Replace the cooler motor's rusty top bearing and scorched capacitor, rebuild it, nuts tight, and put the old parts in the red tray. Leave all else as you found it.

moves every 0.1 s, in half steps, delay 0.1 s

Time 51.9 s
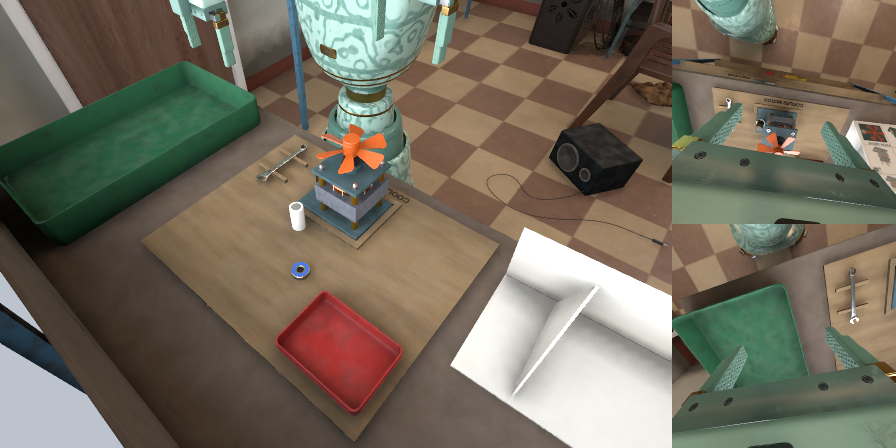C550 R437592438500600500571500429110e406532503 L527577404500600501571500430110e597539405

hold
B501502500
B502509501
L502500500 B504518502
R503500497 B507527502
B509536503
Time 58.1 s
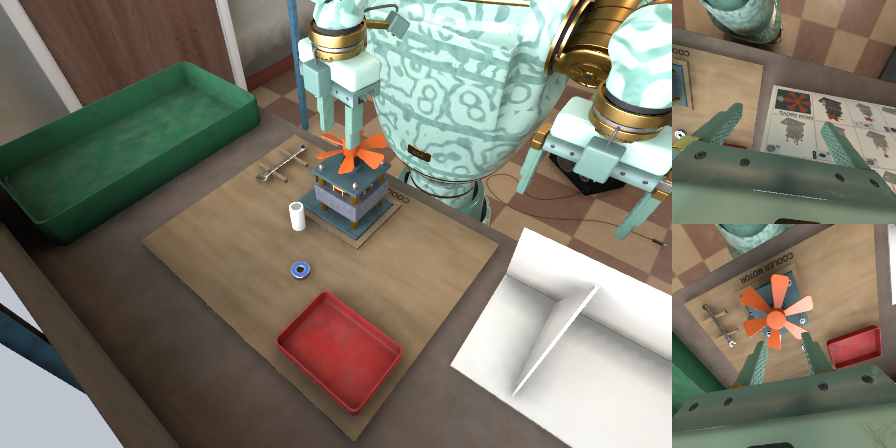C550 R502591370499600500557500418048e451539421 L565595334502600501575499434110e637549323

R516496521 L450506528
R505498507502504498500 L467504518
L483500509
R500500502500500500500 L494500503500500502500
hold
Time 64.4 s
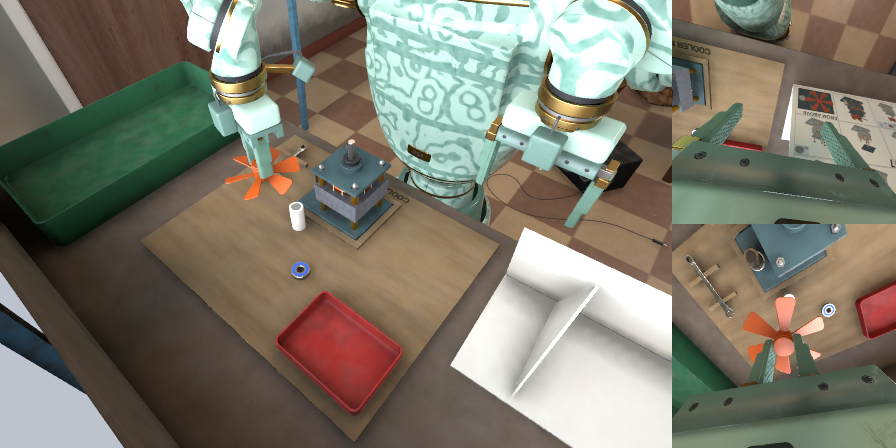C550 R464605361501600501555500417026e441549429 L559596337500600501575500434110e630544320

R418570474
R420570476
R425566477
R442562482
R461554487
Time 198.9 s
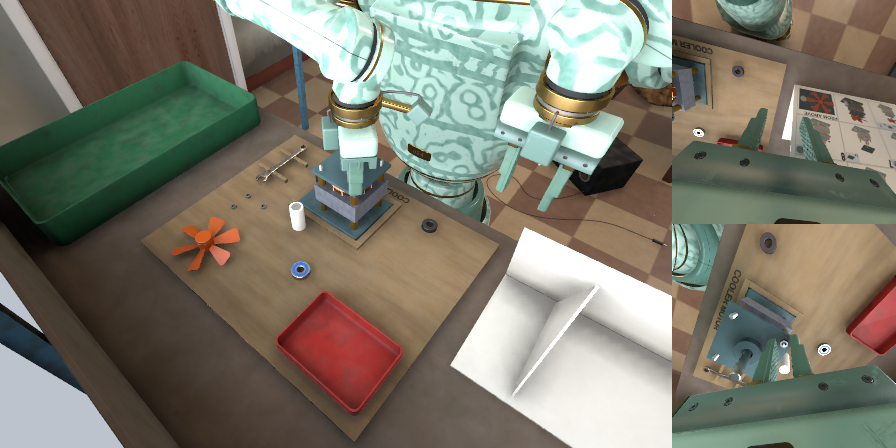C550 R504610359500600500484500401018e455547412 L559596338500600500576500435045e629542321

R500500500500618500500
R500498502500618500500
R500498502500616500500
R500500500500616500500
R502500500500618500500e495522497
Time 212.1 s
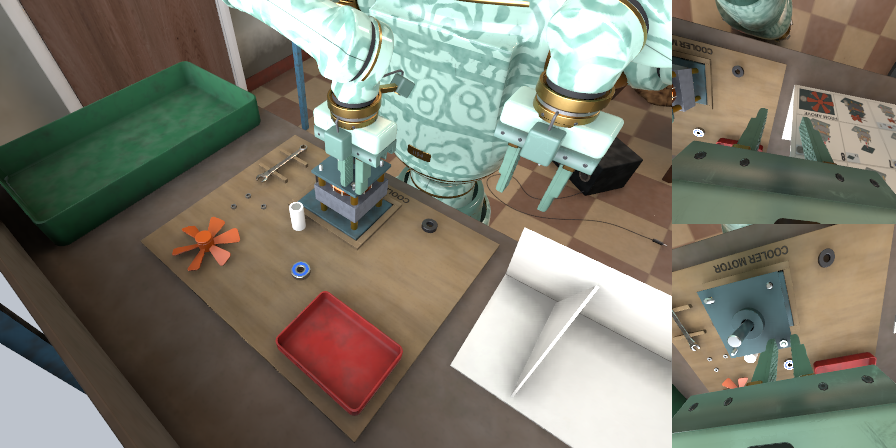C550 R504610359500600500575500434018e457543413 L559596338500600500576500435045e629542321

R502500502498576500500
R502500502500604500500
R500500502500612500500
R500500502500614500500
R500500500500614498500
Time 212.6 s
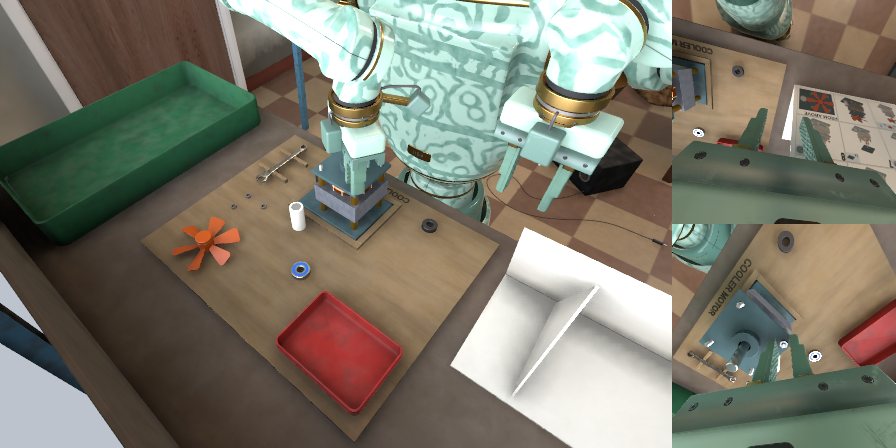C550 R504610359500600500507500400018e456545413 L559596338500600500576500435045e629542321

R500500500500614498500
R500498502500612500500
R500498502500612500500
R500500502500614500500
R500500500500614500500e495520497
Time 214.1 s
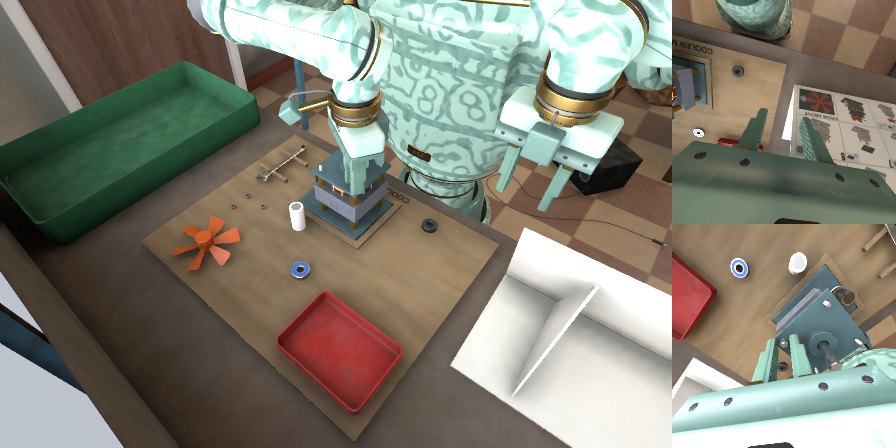C550 R504610359500600500493500600018e453559411 L559595338500600500576500435045e629542321

R502500500500540500500
hold
R500498502
R500498502500498500482
hold
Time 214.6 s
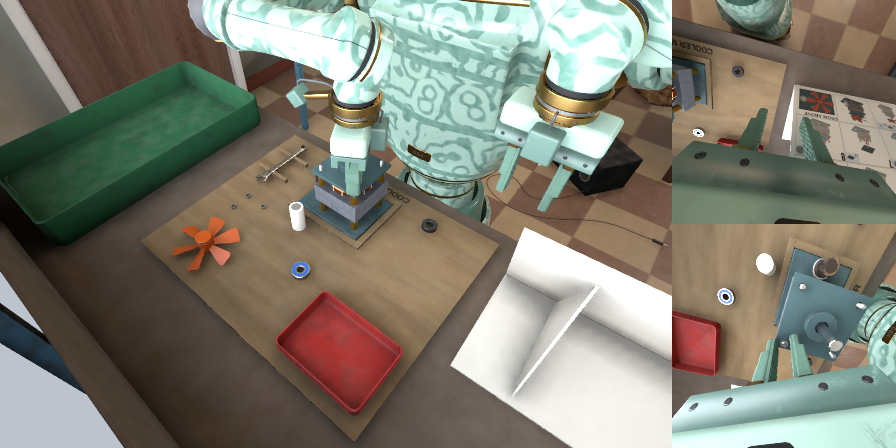C550 R504610359500600500521500598018e453560411 L559596338500600500576500435045e629542321

hold
hold
hold
R500500500500470500500
R500500500500422500500
R500498500498390500500
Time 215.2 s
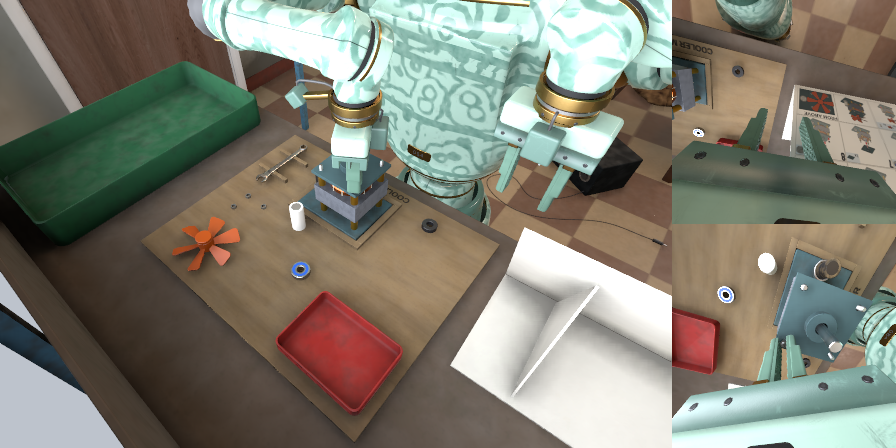C550 R504610359500600500494500600009e453558411 L559595338500600500576500435045e629542321

R500498500498382500500
R500498500498380502500
R500498500498380502500
R500498500500380502500
R500498500500380500500
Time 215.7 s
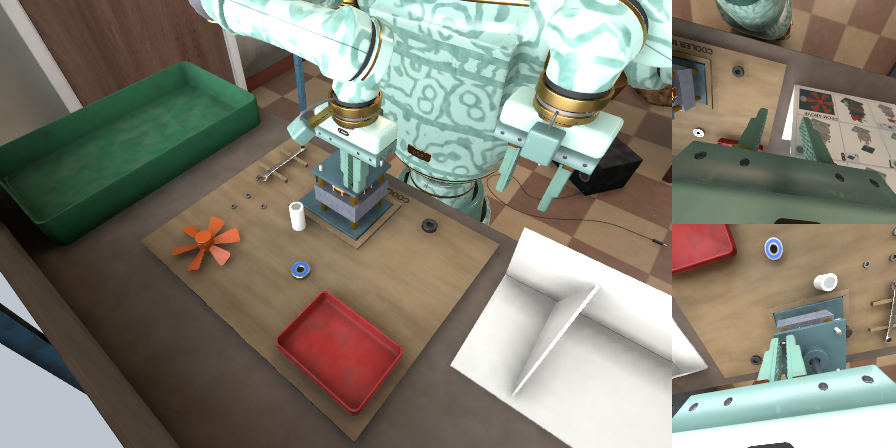C550 R504610359500600500413500549009e454552412 L559596338500600500576500435045e629542321

R500498500500380500500
R500498500498380500500
R500498500498380500500e504490499
R502498500500380500500
R502498500500382500500
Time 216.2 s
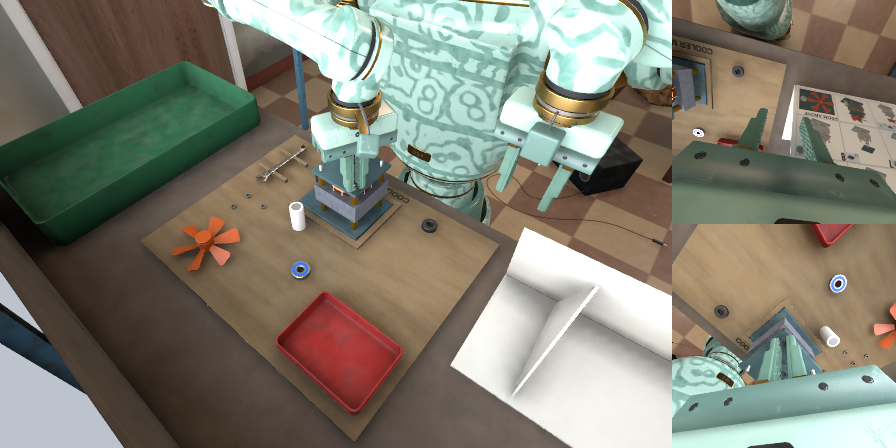C550 R504610359500600500424500435009e455548412 L559596338500600500576500435045e629542321

R502498500500380500500
R502498500500380500500
R502498500500380500500
R502496500498380500500
R502496502498380500500
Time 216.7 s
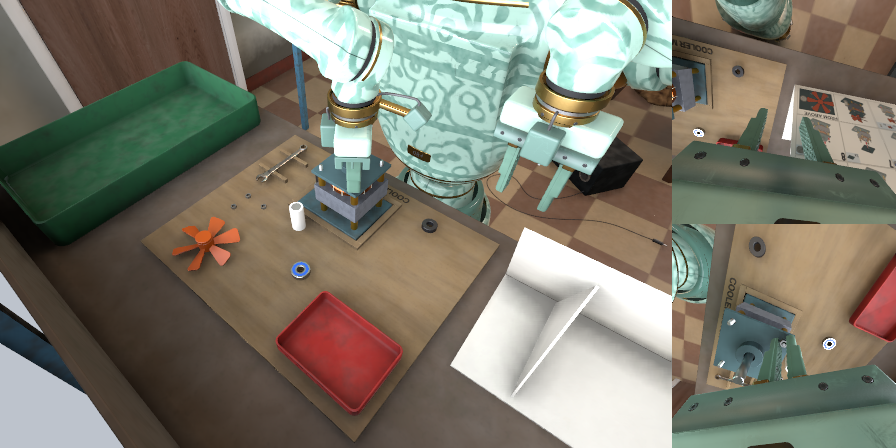C550 R504610359500600500514500401009e456544413 L559596338500600500576500435045e629542321

R502494502500380500500
R502494502500380500500
R502492502500380500500
R502492502500382502500
R500496502500412502500
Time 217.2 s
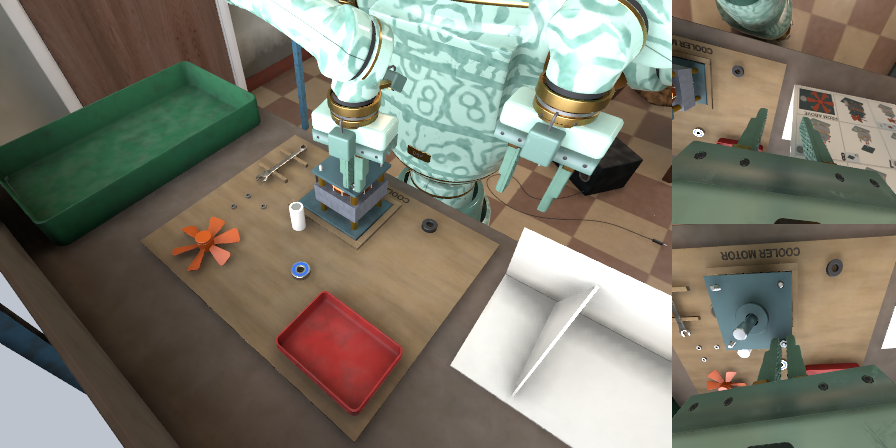C550 R504609359500600500595500468009e457541413 L559595338500600500576500435045e629542321

R500498502500458500500
hold
hold
R496482501500502500500
R489468504500506500500
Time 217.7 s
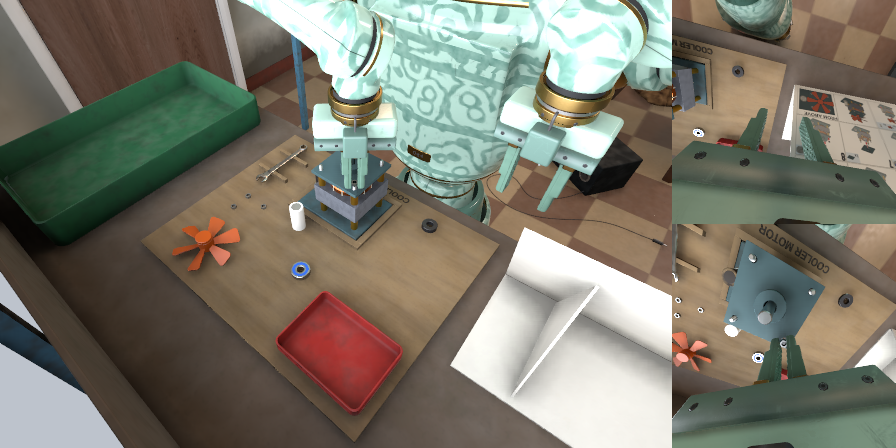C550 R504607359500600500600500496009e457540414 L559596338500600500576500435045e629542321

R469474508500516500500
R447490512500526500500
R425512514500538500500
R412530518500546500500
R408548519500552500500
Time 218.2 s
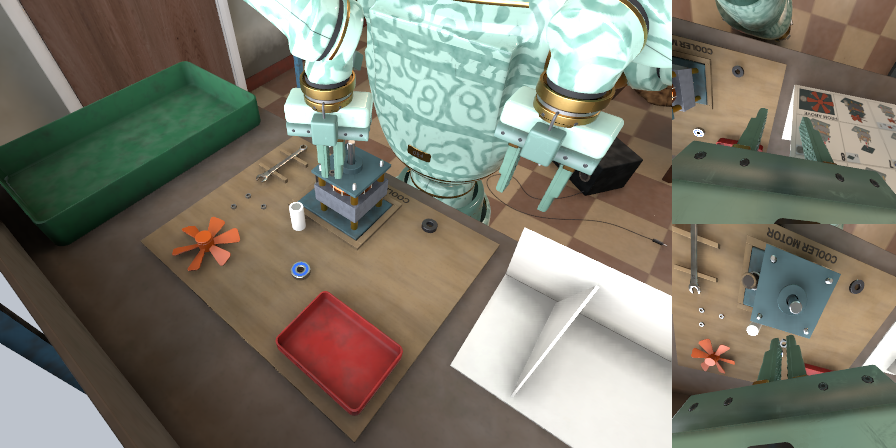C550 R488607362500600500595500469009e449540423 L559596338500600500576500435045e629542321

R410558519500552500500
R410562517500552502500
R410562517500552502500
R416558518500550500500
R424554516500546500500
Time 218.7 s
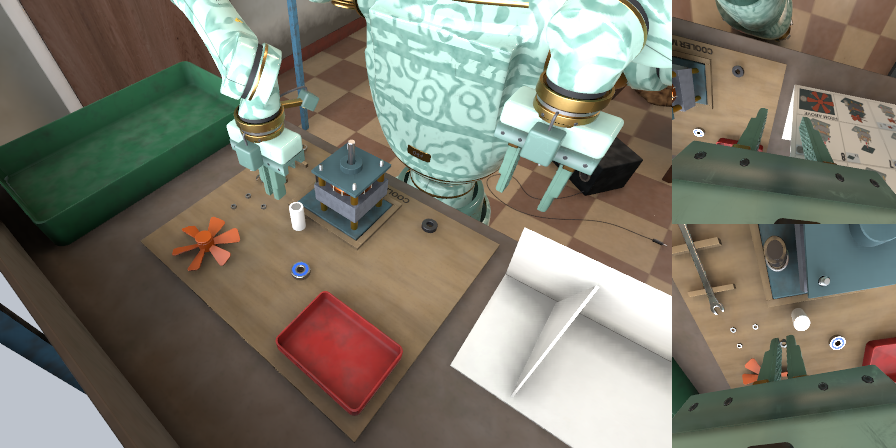C550 R466622366500600500573500432009e439551433 L559596338500600500576500435045e629542321

R443552513500534500500
R463548507500522502500
R482540503
R496530501498504500500
R500522500
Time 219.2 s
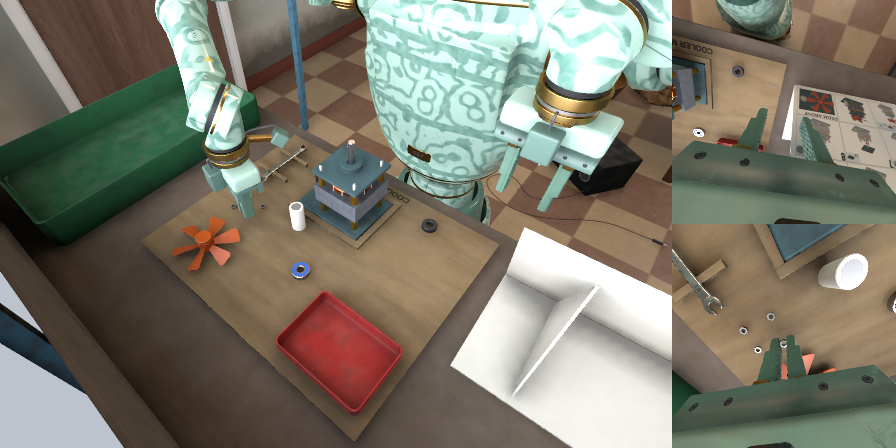C550 R455635369500600500555500417009e436558435 L559596338500600500576500435045e629542321

R500516502
R502508502
hold
hold
hold
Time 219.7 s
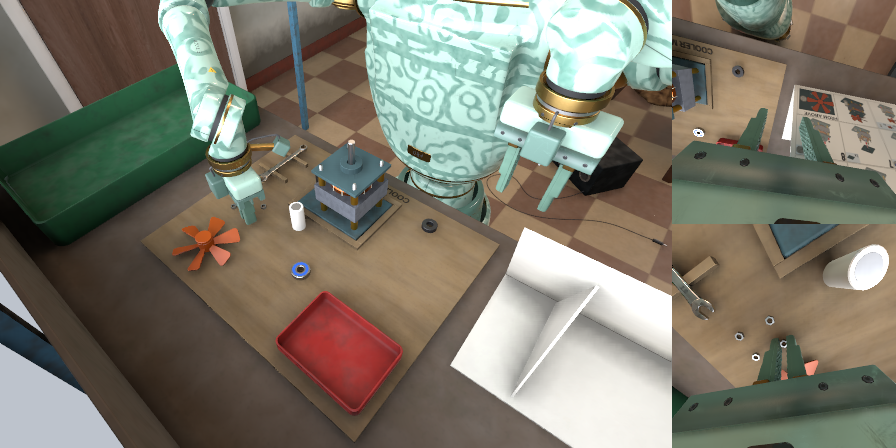C550 R455638369500600500555500416009e436559435 L559596338500600500576500435045e629542321

hold
R500498500500498500515
hold
R500496500
hold
hold
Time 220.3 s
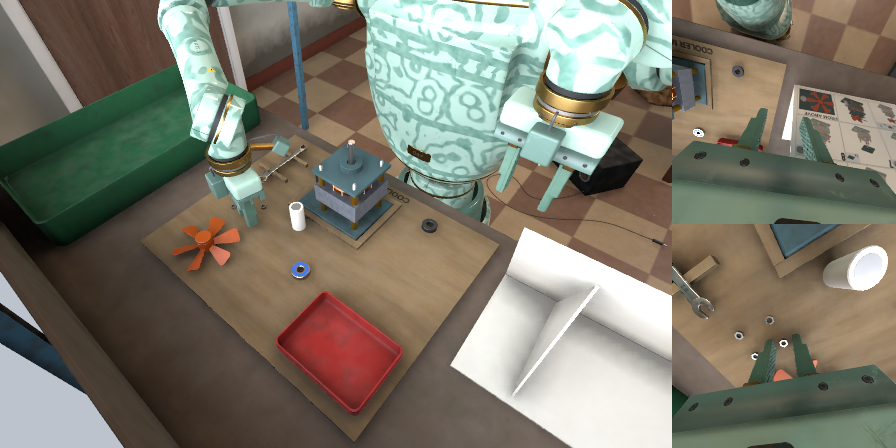C550 R455637369500600500556500417024e436559435 L559596338500600500576500435045e629542321

hold
R501480504500502500500 L484498511500500500510
R502460510500506502500 L464498523
R501450528500518500500 L442496537
R501452549500530500500 L426496548
R501448571500544500500 L413496557
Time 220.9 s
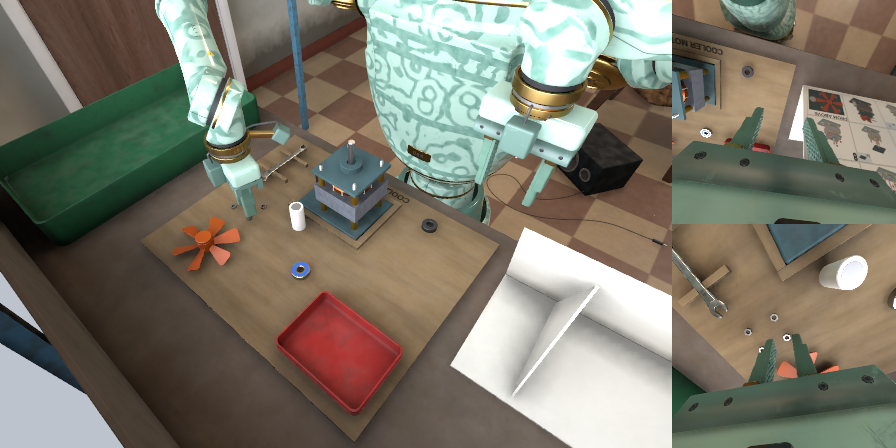C550 R455629373500600500548500412024e434554441 L550595344500600500576500435055e615534319

R503444585502556500500 L407496560
R505442595502562500500 L407496560
R504442597500562500500 L407496560
R504440599500562500500 L407496560
R504440599502564498500 L408496562
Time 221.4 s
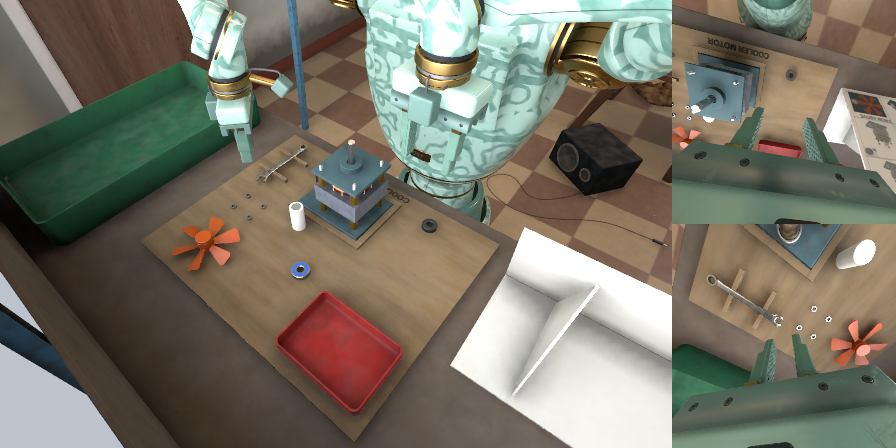C550 R456613398499600499492499400024e431548466 L523594360501600499576499435055e583524324

R504440599502564498500 L413496557
R505442595502562500500 L422496549
R506446586502556500500 L442496537
R504454575502548500500 L462498525502500502500
R502466555502536500500 L480498514
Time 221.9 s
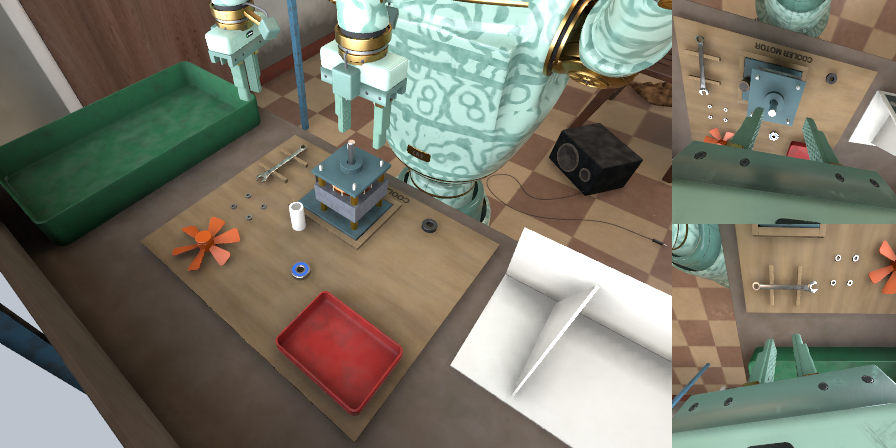C550 R457599420500600499446499416024e434549490 L506594371501600499576499435055e564522333

R503478536502524500500
R501488518502512500500
hold
R500498502
hold
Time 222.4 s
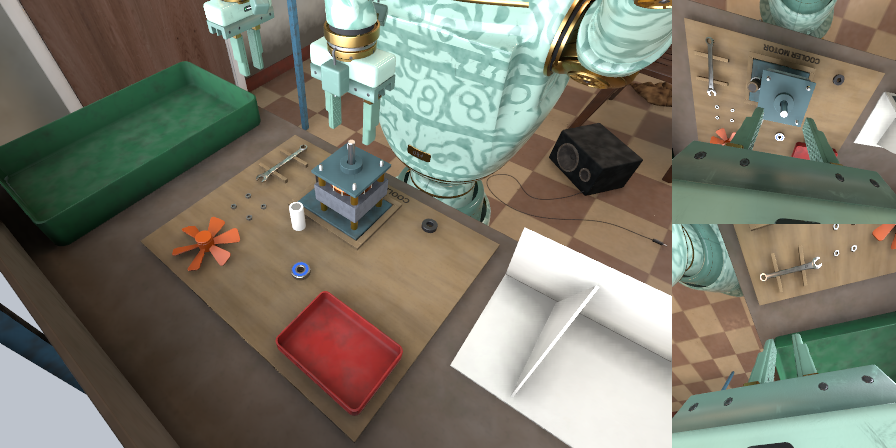C550 R457595427500600500434500425024e436550495 L504594372500600500576500435055e563523334

L500502500
L500520500
L500540500
L500554500
L502558500
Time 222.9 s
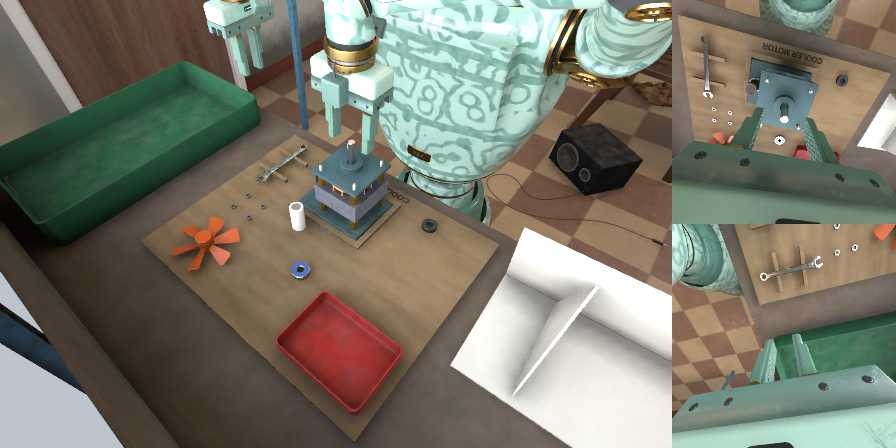C550 R457595427500600500434500425024e436550495 L504601372500600500576500435055e561526332

L502554500
L500542500
L500524500
hold
hold
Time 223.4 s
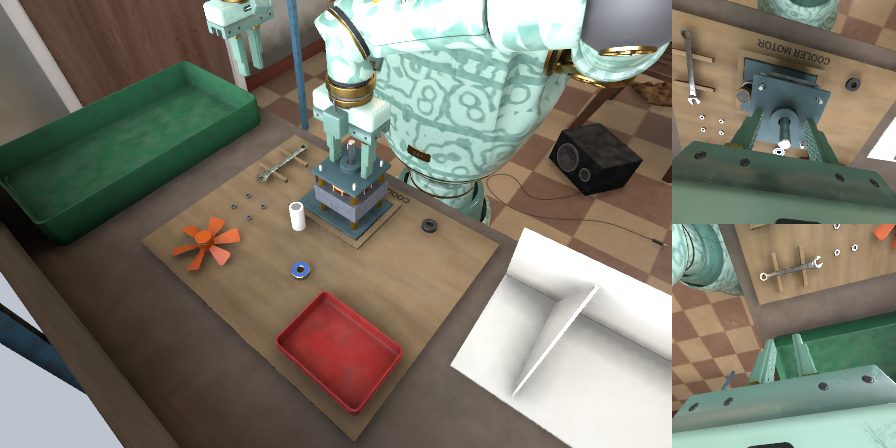C550 R457595427500600500434500425024e436550495 L504611372500600500576500435055e558531331

hold
L502498500498500500460
L500498500498500500460
L500500500500500500463
hold
hold
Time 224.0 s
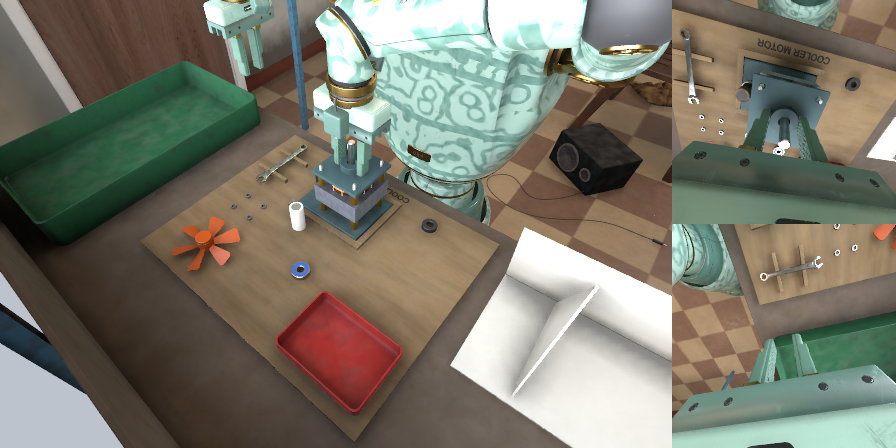C550 R457595427500600500434500425024e436550495 L504611372500600500576500435037e558531331

hold
L500496500
L500492500
L500488500
L500484502
L500480502
L500482502
L502488502
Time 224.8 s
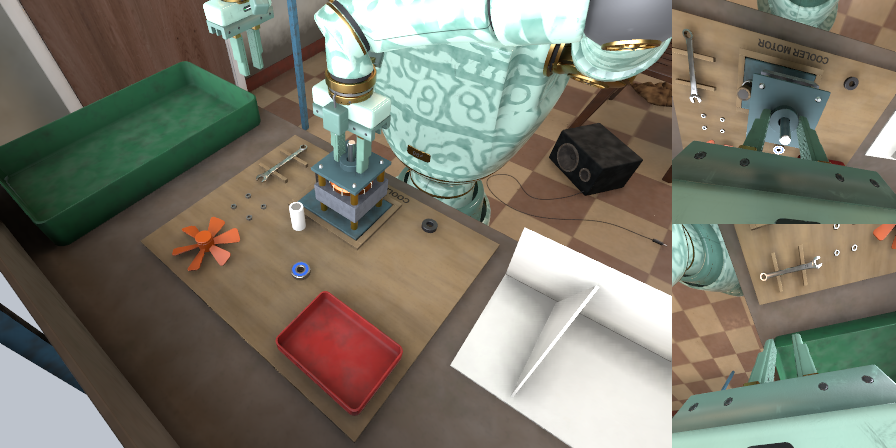C550 R457595427500600500434500425024e436550495 L504608372500600500576500435037e559529331

hold
hold
hold
L500478502
L500458502
